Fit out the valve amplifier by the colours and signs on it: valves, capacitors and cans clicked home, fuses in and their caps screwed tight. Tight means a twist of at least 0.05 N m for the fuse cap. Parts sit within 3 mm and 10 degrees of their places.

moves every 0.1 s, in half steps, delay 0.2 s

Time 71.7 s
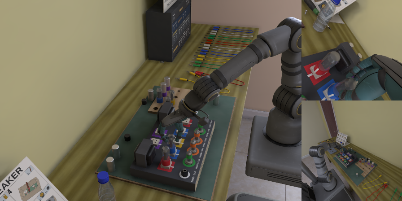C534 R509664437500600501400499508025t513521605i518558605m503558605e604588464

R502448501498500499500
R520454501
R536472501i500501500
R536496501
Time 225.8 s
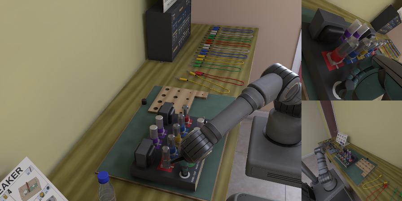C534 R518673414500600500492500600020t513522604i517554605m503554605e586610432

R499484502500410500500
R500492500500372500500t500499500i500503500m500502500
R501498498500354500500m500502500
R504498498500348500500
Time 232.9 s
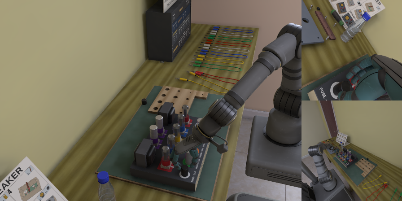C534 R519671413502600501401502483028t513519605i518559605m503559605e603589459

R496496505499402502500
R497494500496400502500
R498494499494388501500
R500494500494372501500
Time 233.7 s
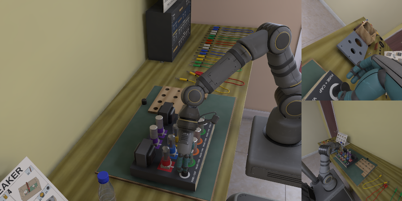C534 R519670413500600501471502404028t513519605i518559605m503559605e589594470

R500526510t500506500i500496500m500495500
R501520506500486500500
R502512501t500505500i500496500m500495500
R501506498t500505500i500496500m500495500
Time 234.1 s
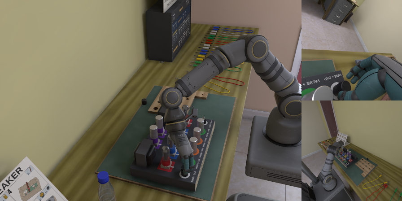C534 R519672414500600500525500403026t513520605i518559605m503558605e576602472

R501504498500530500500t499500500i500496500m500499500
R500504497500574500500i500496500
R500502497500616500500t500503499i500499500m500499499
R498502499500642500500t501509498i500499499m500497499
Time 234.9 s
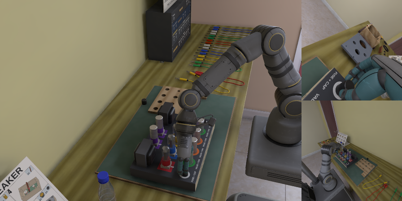C534 R519674413501600501452501412016t513524605i518552605m503553605e593592468

R497498500497556503500t502511497
R497498500
hold
hold
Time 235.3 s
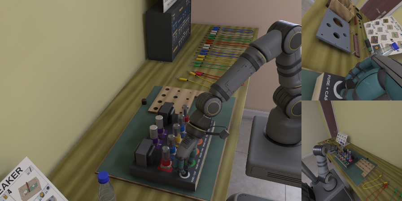C534 R519674413500600500419500442016t511524604i518552604m503554606e599590463

R499498502500502500500
hold
hold
hold
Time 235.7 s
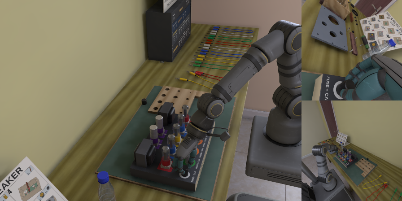C534 R519674413500600500417500444016t511524604i518552604m503553606e599590463

hold
R497500503500526500500t504512497i500495499
R497500503500554500500
R499500502500576500500
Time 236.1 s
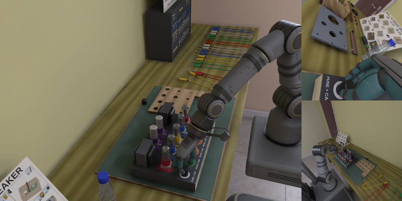C534 R519674413501600500416501446016t511524604i518552605m504553606e599590463

R497500503500592500500
R495500503502610501500
R495498506502612504500t507512497m500492496
R495498509503584505500
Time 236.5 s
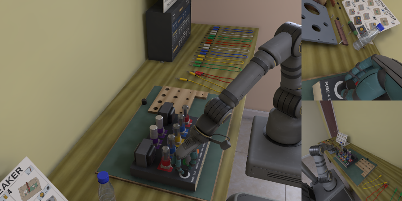C534 R519674413502600500402502480015t511525604i518551605m504554606e602590458

R497498510502550504500i499498499m500491496
R497498510
Rt508511497i499500500m499491497
hold
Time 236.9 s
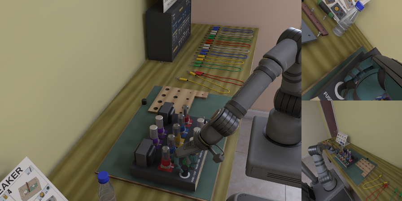C534 R518674412500600500402500521014t510525604i518549604m504555605e601591451

hold
R500498510t506508499m500494498
Rt501502500m501499500
R501496508t500499500i500501500m501501500
R501496508i500502500m500502500
R501494508t500498500i500503500m500502500
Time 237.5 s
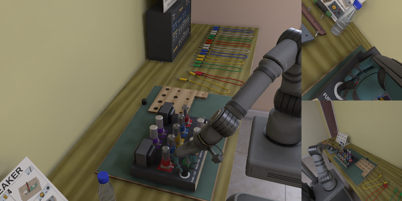C534 R518674412500600500403500523016t509523605i518549604m504555606e601592451

R499488507t501502500i500499500m500499500
R499470507t500498500i500503500m500503500
R499448507t502494499i500508500m500505499
R495418519500502500500t502494499i499510500
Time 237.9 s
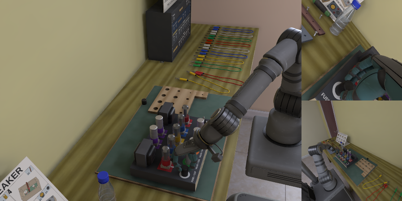C534 R518673413500600500403500524020t510522605i518552605m504556606e601591451

R489396535500504500500t503496499
R482390563t502499500i500503501m499501500
R476396589498506499500
R468414614498506499500
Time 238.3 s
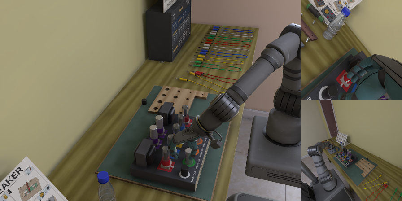C534 R517661416500600500403500525032t512516604i518561605m504561605e603590455

R462436630500506500500t500501500
R459458640500506500500
R458476645500506500500
R458490647500506500500
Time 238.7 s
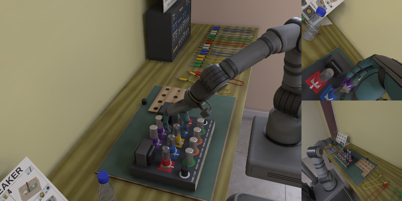C534 R512647433500600500404500528032t513517604i518561606m503562605e607588462

R457500649500506500500
R457506649500506500500
R457512649502506501500
R457516649502506501500
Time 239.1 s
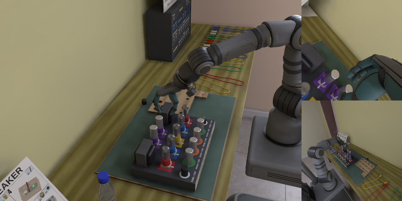C534 R505646456500600500405500531031t513517604i518561606m503562605e607587466

R457520649502506501500
R457524649500506500500
R458528647500506500500
R458534645500506500500
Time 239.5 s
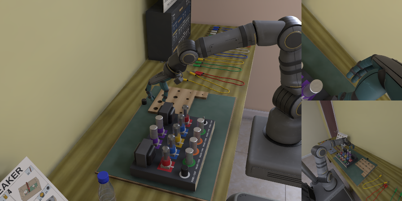C534 R498649481500600500406500534031t513517604i518561606m503562605e600589467

R459540643502506501500
R459548640502506501500
R460556639502506501500
R461566634499506502500
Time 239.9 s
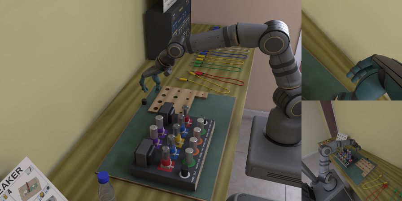C534 R492654501501600500407501537031t513517604i518561606m503562605e592592469

R464576628499506502500
R468590614499506502500
R474600598502506501500
R482596568502506501500
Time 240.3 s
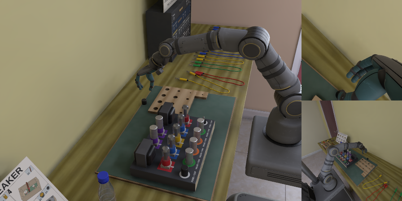C534 R486664521501600500408501540031t513517604i518561606m503562605e580600477

R490584544
R496556520
hold
R500512503
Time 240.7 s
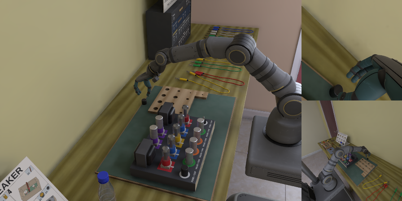C534 R483679532500600500409500542031t513517604i518561606m503562605e572608485

hold
hold
hold
R500512500
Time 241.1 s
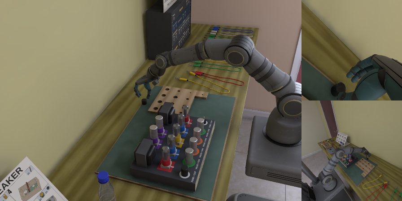C534 R483681533500600500410500543031t513517604i518561606m503562605e571610486

R500524500t500502500i500496500m500497500
R500534500t500504500i500494500m500495500
R500536500i500494500m500495500
R500528500t500504501i500494500m500495500
Rt500503501i500494500m500495500
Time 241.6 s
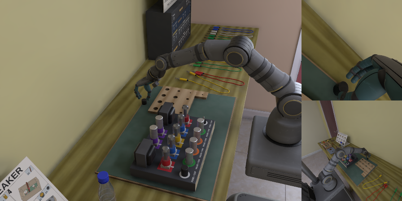C534 R482684533500600500410500543027t513519604i518558606m503559605e570611486

Rt500504500i500494500m500495500
Rm500495500
Rt500500499i499499500m500495500
Rt500505499i499495498m500499499
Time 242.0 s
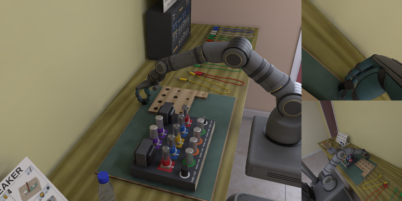C534 R482688533500600500410500543017t513522605i518552606m503553606e570612486

R502500501t501510498i499493498m500498499
Rt501511498i500493498m500499499
R502496501
R503478500500502500500m501498499e502492486
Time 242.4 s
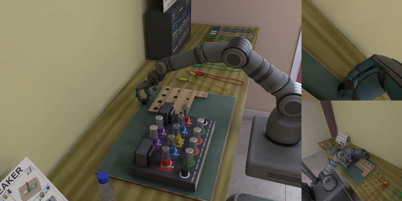C534 R482688532500600500410500543016t513523605i518551606m503552605e570612486

R508456494500504500500
R526430478500508500500
R549416457500512500500t500510497
R572414438500516500500i499493497
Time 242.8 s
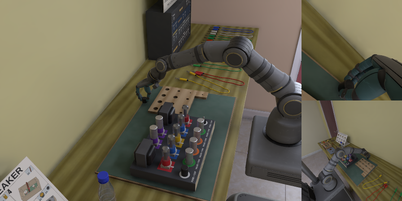C534 R483684532500600500410500544016t513523605i518551606m504552605e570611485

R588422422500516500500t500511497i499492497m500497498
R598434413498516499500t501512497m500496498
R606446406498516499500
R610458404498518499500
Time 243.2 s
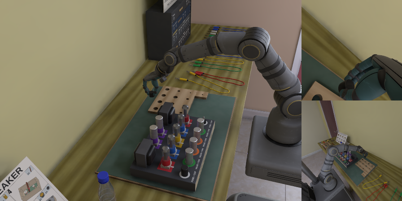C534 R496670521499600501414499551015t512523604i518550606m504552605e584596473

R613470401498518499500t502512497
R614482400497518497500
R613490399497516497500
R611496400500516497500
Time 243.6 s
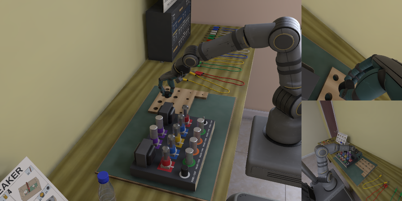C534 R511664507499600500419499558015t513523604i518550606m504552605e599589468

R612498403501516498500
R609504406503516500500
R603514414503516503500
R582526430502514501500
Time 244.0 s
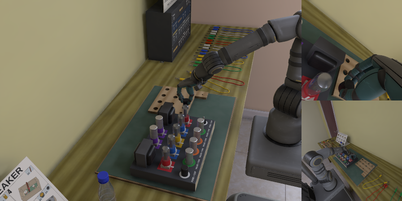C534 R528664491501600499424501565015t513523604i518550606m504552605e620587479

R556534451502512501500
R532530474501508498500
R515518489
hold
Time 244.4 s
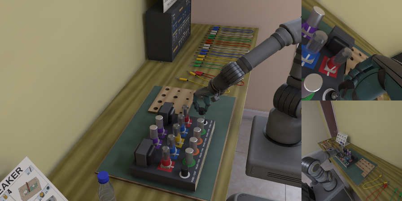C534 R541668480499600500429499571015t513523604i518550606m504552605e630589484

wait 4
R499500502
R497502500
hold
hold
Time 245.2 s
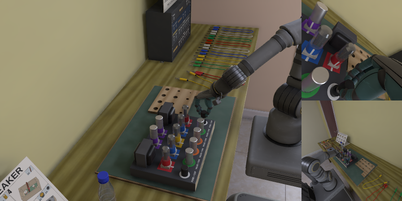C534 R542669479500600500430500571015t513523604i518550606m504552605e630589483

hold
hold
R500502500499500502500
R498506499496500502500
R498510499
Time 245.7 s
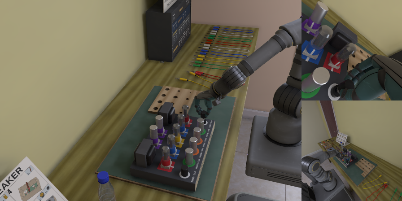C534 R542670479500600500430500571015t513523604i518550606m504552605e630589483

R498514499
R500520500
R499522502
R499518502
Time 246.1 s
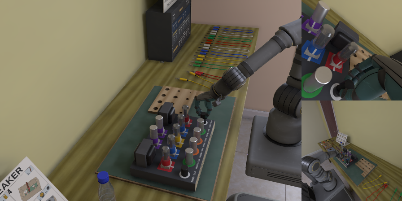C534 R542671479499600499430501571015t513523604i518550606m504552605e630588483

hold
hold
hold
R499502502500546500500
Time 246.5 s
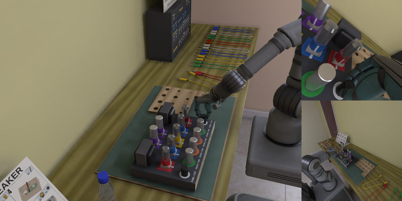C534 R542674479499600499430500571015t513524604i518550605m504552605e628588481

R499500504498592499500
R498502506498632499500
R499500504500648497500
R501502506500654497500
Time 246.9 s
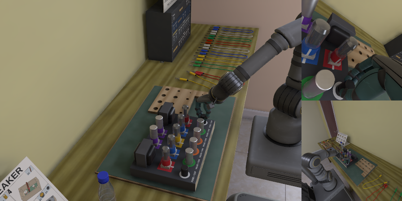C534 R542674479499600498451501587015t513524604i518550605m504552605e624587478

R502502504500654497500
R502502504500656497500e391530438
R503500503500654497500
R502500501498654496500
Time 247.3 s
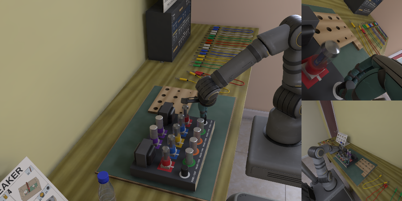C534 R542674480498600498530502595015t513523605i518549605m504552605e607587466

R502500501498654496500
R502500501497656497500
R503500500497648497500
R500500500498608499500
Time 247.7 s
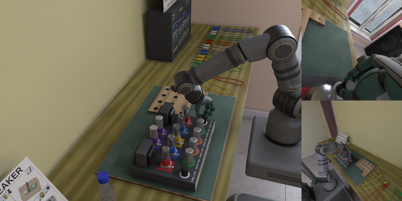C534 R543674480499600499591502542015t513524605i518550605m504552605e592593460

R500500500498564499500
hold
R499500502
hold
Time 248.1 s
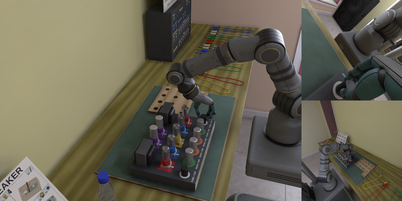C534 R543674480499600499599501486015t513524604i518550605m504553605e586596461

hold
Rt501508498i499494498m500497499
R499498502t500503500i500498500m500499500
R497496500t500499500i500501500m500501500
R497494500t500499500i500501500m500501500
R497484500501500498500t500498500i500501500m500502500
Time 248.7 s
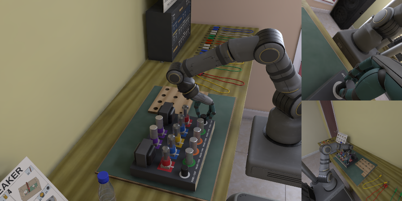C534 R543674480499600499599501484016t513524605i518551606m504554605e586596461

R498474499503492497500t500497500i500502500m500502500
R498476499504454498500t500495500i500506499m500505499
R500484500501408498500t500497500i499507499
R499494502501372498500i499506499m500502500
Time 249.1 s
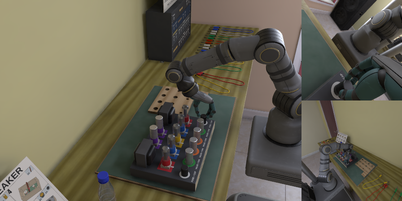C534 R543671480499600499599500486021t513521605i519554606m503556606e586596461

R497496503500354500500i499502500
R496498502500348500500
R496498499500346500500i500499500
R496498499500346500500
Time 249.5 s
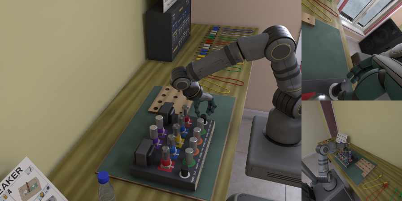C534 R542670480500600500587500549028t513519605i517560605m503559605e591593460

R497498497500346500500
R497498497500346500500
R498500499502346501500
R500500497502346501500e621502592
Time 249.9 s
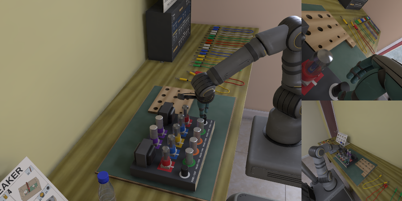C534 R542670480500600499522501598027t513519605i518559605m503559605e605588465

R501502496502354501500
R501514496500392500500
R503524497500436500500t500504500i500498500m500497500
R501524498t500506500i500495500m500495500
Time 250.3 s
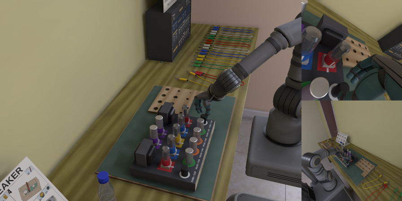C534 R542670479500600500444500583027t513519605i518559605m503559605e624587478

R500518500m500494500
R499510502t500505500i500495500m500494500
R497506503500508500500t500503500i500495500m500497500
R496504505500548500500t500500499i500495500m500500499
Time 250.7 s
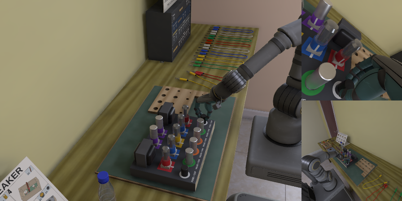C534 R542673479500600500429500571018t513524605i518555605m503554606e628588482

R498504506500594500500t500503499i500499500m500498499
R498504506500630500500t500508498i500498499m500497499
R499502504500648500500t501513497i500496498m500495499
R502502504501654498500t501515496i500495498
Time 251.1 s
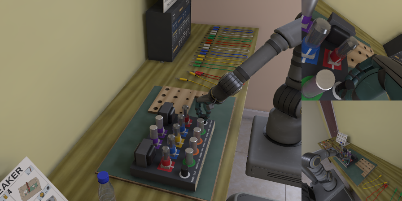C534 R542674479500600500451500587017t513523605i518552605m503553605e624587478

R502502504501656498500
R503502503501656498500e390532435
R503502503501656498500t501513497
R502500501501656498500
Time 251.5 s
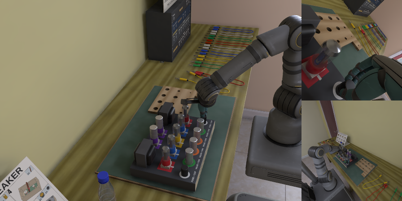C534 R542674480500600499530501595015t513524604i518551605m503552605e606588465

R503500500501656498500
R503502500501656498500
R503502500500648500500
R500500500498610499500
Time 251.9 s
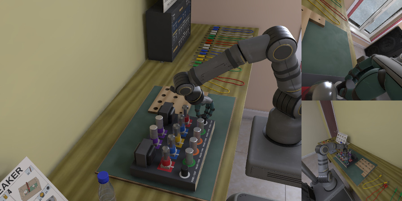C534 R542674480499600500591501542015t513525605i518551605m503553606e592593459

R500500500498566499500
hold
Rt501511497m501494498
hold
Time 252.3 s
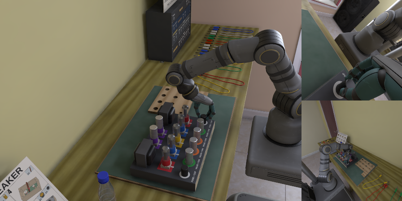C534 R543674480500600500599500487015t513525605i518552605m503553606e585596460

hold
Rt500508498i499496499m500495498
R500498500t500503499i500499499m500498499
R499498502t500499500i500501500m500501500
R497494500t500499500i500501500m500502500
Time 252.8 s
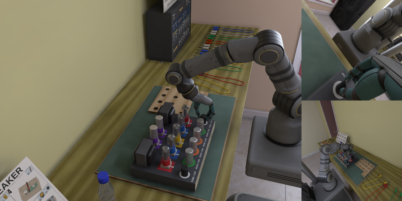C534 R543674480500600500599500484015t514525605i518552605m504553606e585596461

R499484502t500498500i500502500m500502500
R500472500500492500500t500498500i500502500m500502500
R502474501500454500500t500495500i500505500m500505500
R499482502500408500500t499497500i500505500
